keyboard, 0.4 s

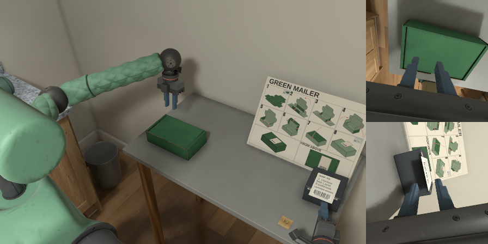R 382 928 659, 31 5 95, 2 -100 5, 30. L -115 844 1169, -8 99 -11, 80 0 -60, 31. Base. Camera 1007, -5 63 78, 100 7 0

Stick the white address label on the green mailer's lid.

R> a1 w2 L> a1 f1
